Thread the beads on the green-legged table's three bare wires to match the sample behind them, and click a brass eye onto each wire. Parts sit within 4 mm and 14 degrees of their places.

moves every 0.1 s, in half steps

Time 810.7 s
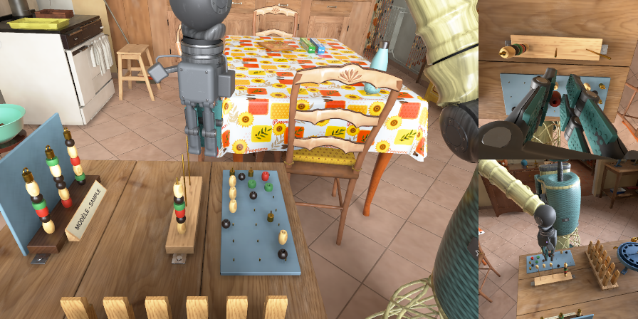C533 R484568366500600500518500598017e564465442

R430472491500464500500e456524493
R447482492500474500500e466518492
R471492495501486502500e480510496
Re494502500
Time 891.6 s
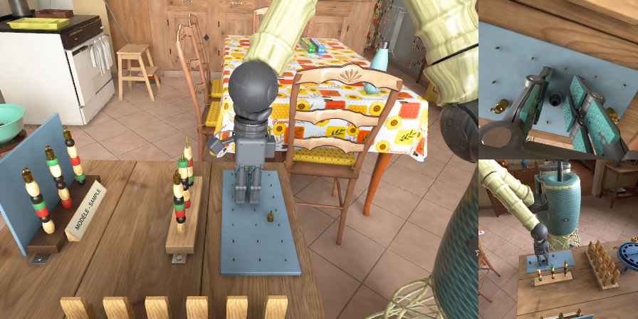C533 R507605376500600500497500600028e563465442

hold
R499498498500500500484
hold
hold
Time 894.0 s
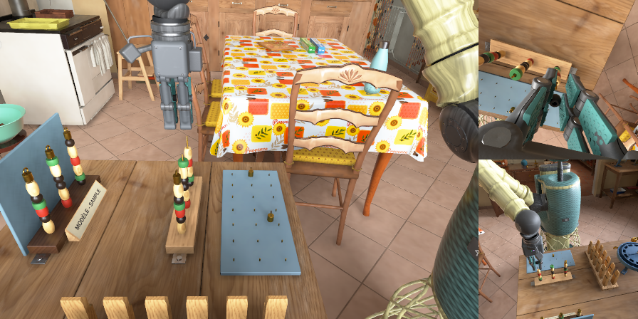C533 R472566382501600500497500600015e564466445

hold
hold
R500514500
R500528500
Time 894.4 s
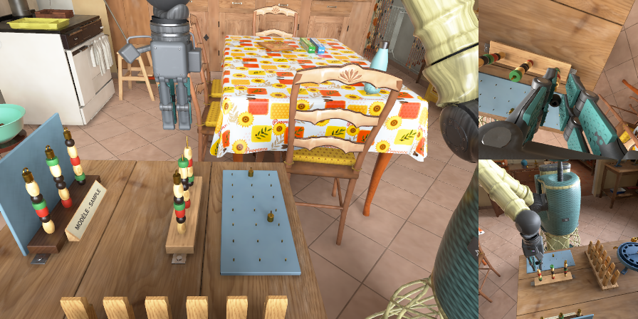C533 R471566382500600500497500600015e564466445

R500530500
R500524500
R502518499
R502516499
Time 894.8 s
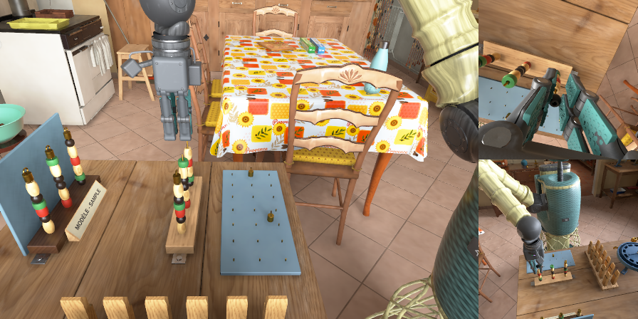C533 R472572382500600500497500600015e562467445

R500518500e493508504
R500520500e491508505
R500516500e494506502
R501510497500500500513e496502501
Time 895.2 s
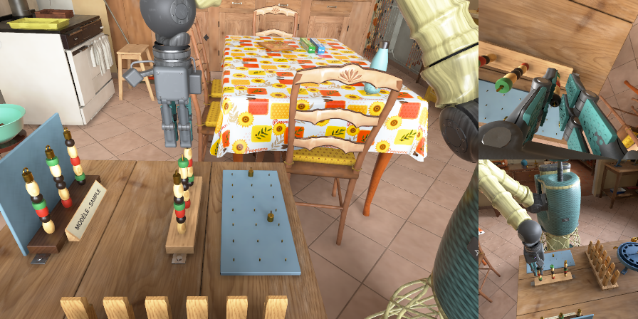C533 R471576382500600500497500600015e561468445

R501506497
hold
hold
hold
hold
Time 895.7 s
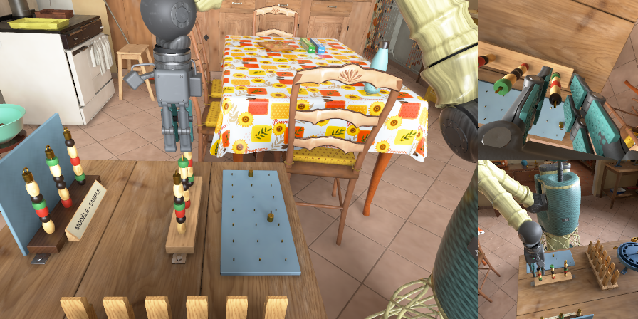C533 R472577382500600500497500600028e560468445

R525498500
R555496501
R584494498501502502500e556482524
R598502491500504500494e560482523
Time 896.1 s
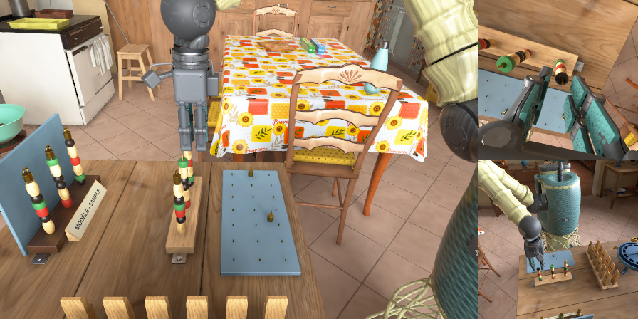C533 R482576382500600500498500600028e567466448

R598518479500504500500e549480507
R593534464499506498500e530478488
R583544450499506498500e509476470
R576552442499508498500e494476456
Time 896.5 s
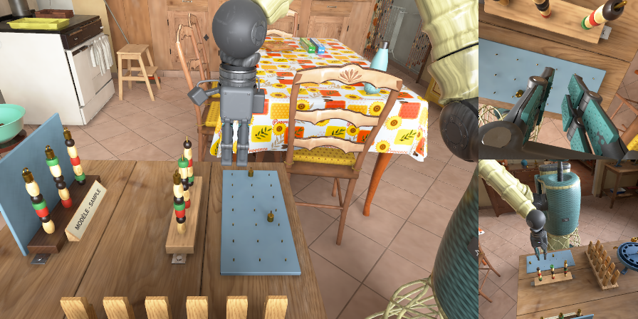C533 R502583375499600500502500600022e575461446

R568556438499508498500e480478445
R562556438500506500500e471480436
R549550444500504500500
R534538455499504498500
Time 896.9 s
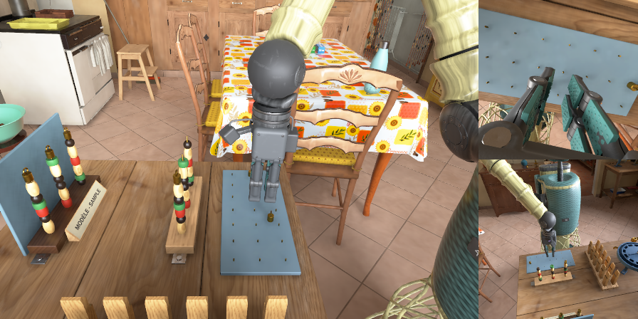C533 R515594363499600501507499600022e570456432

R517522474
hold
hold
hold
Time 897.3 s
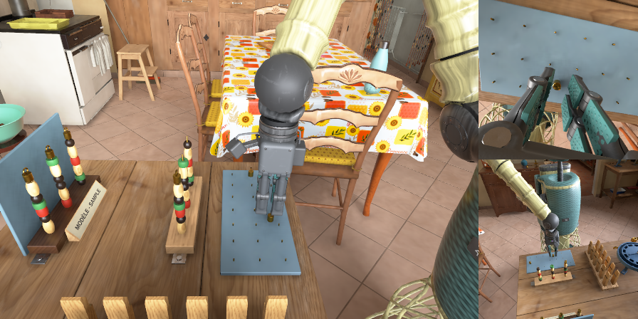C533 R517597360500600500508500600022e567455428

R506506498
R512512498
R510520499
R504526499
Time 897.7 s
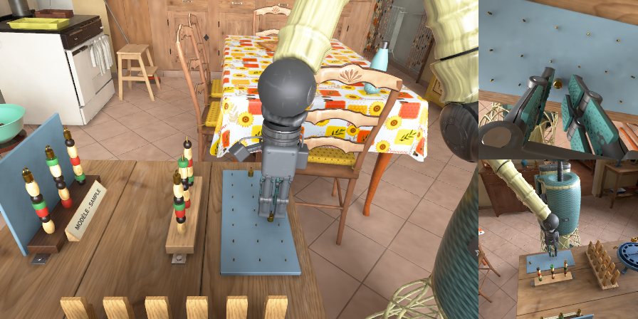C533 R518599359500600500508500600022e566455427

R500524500
R500516500e488504495
Re494504502
hold
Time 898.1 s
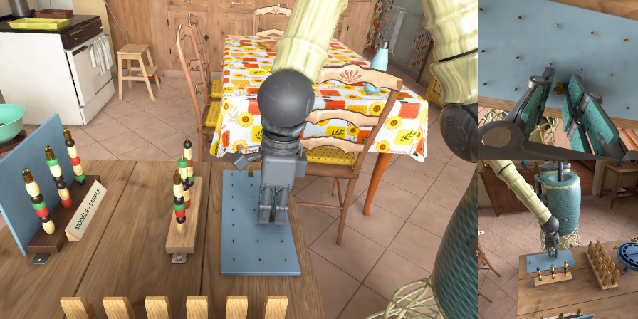C533 R518603359500600500508500600022e564456425

R500500500
R500500500500500500478
hold
hold
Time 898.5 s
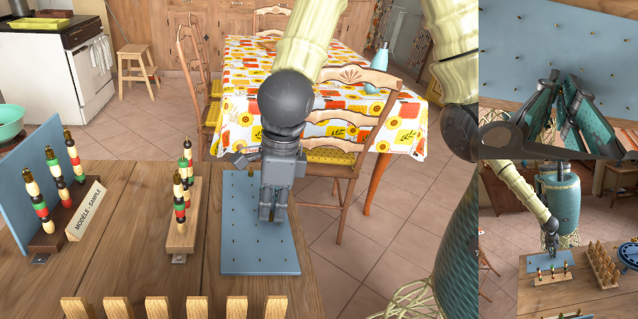C533 R518603359500600500508500600007e564456425

hold
hold
hold
R500474500
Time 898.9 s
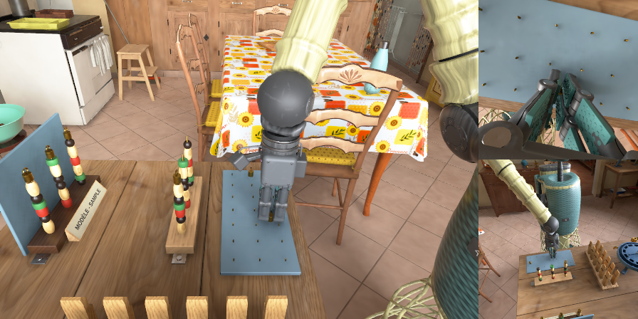C533 R518603360500600500508500600006e564456425

R494446500
R473424502500498500500e538500545
R447418505500496500500e524510549
R427418509500494500500e511512541
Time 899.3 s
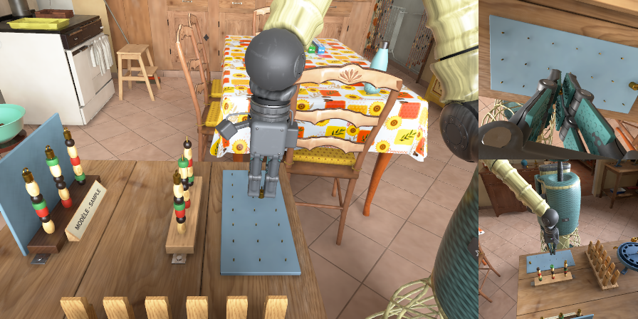C533 R511587361500600500506500600006e571456433

R421424509500494500500e500512527
R416430508500494500500e490514516
R411436510503494501500e481514506
R405444512501494502500
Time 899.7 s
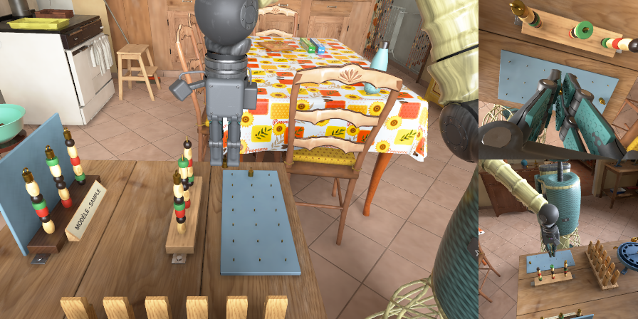C533 R493572363500600500501500600006e569459438

R405452512501494502500
R416472508500494500500
R434488504e464516493
R463498503501498502500
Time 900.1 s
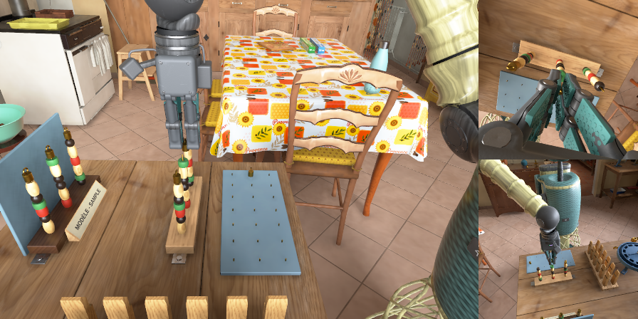C533 R476566365501600500498500600006e561462436

R489500504
hold
hold
R499502498
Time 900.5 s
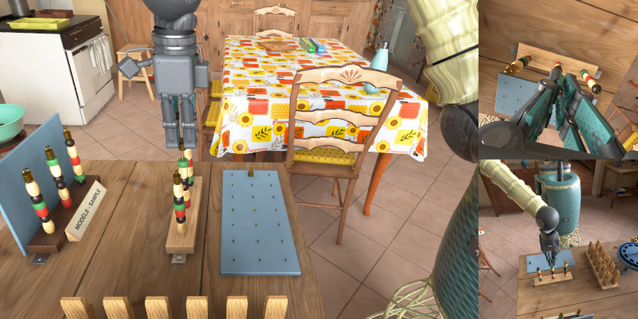C533 R476567365500600500498500600006e561463436

R499506498
R499508498
R500510500
R500510500
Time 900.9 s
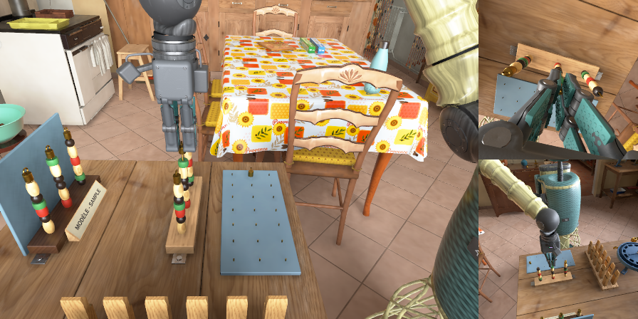C533 R476569365500600500498500600006e560463436

R500510500
R499510498
R501510497
R502510499
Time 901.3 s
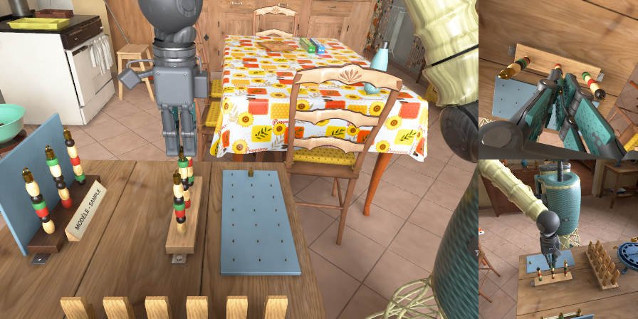C533 R476571365500600500498500600006e559463436

R500510500
R500510500
R500514500
R500518500
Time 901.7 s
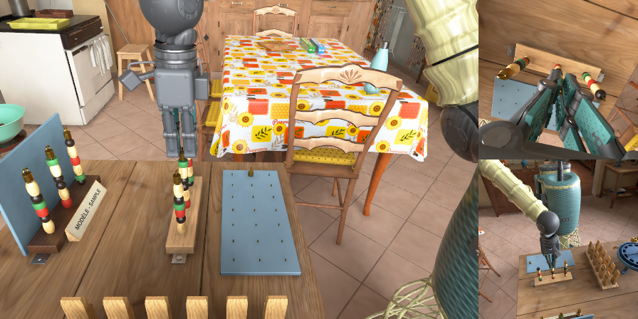C533 R476571365499600500498500600006e559463435

R500522500
R500526500
R500530500
R500534500
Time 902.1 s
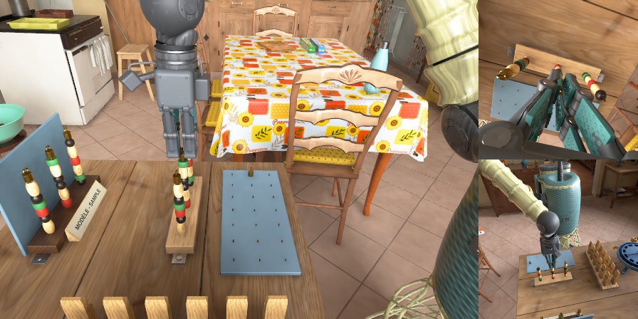C533 R476571365499600500498500600006e559463435

R497502499
R498502501
hold
hold
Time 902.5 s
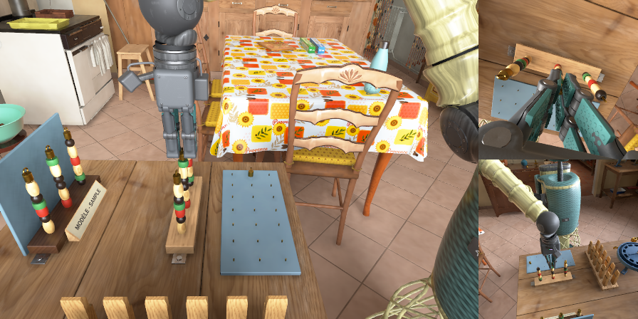C533 R476571365500600500498500600006e559463435

hold
hold
R500498500
R500496500
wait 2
R500500500
hold
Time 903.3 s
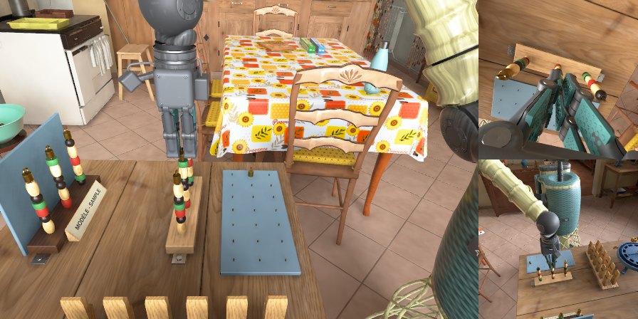C533 R476571365500600500498500600006e559463435

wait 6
R500500500500500500516
hold
hold
hold
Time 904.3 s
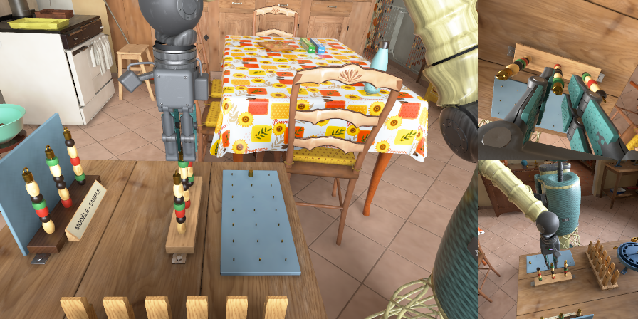C533 R476572365500600500498500600022e559463435

R506498498
R529494499
R552494504
R571504517e546490531
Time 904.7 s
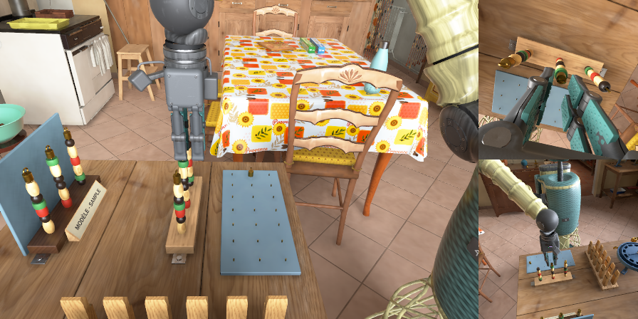C533 R481571365500600500498500600022e563461436

R578522534e548498543
R568542554e544508551
R555554566e534516554
R547560573e530520555
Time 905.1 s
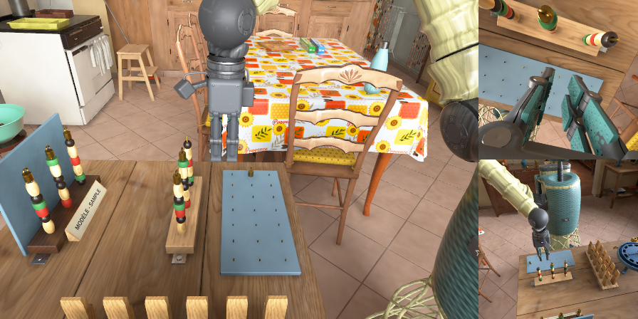C533 R496579376499600500498500600022e573462447

R545560574e529522552
R544560572e529524550
R541558569e527524546
R534548559e522518535
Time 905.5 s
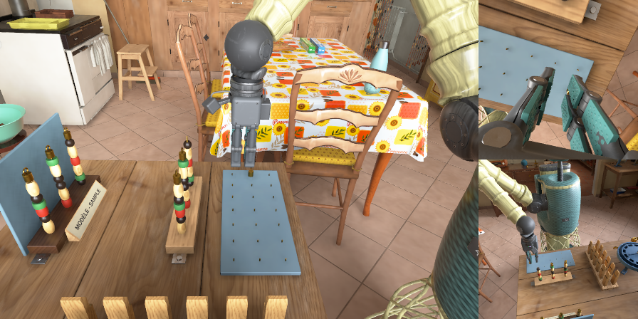C533 R505592391500600499497501600022e579468458

R524536543e516514524
R513518521
hold
hold
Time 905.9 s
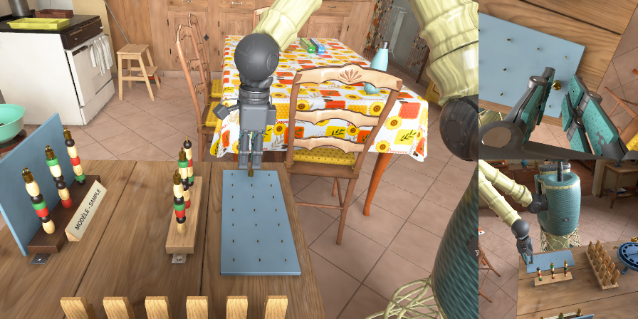C533 R509597397500600499497501600022e582470462

hold
R506506500
R511512501
R510520499
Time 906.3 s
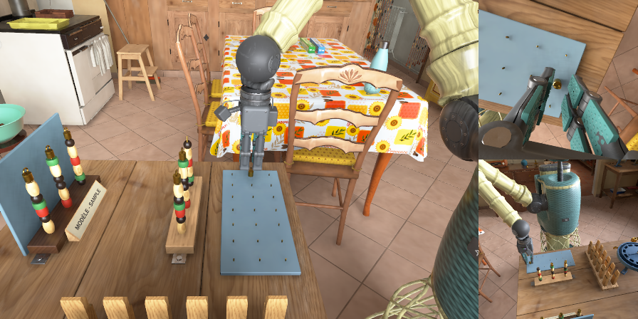C533 R510598397500600500498500600022e582469462

R504524499
R500524500
R500518500e485506500
hold
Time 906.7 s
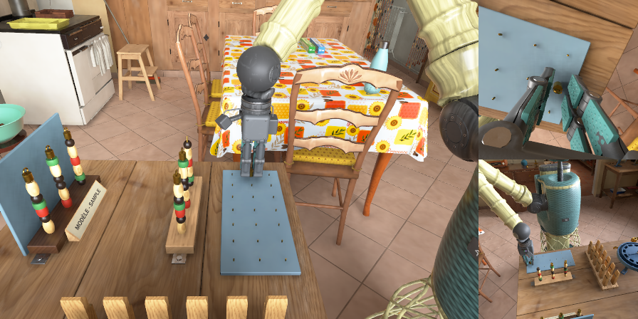C533 R510603397500600500498500600022e578470461

hold
hold
R500500500500500500478
R500500500
hold
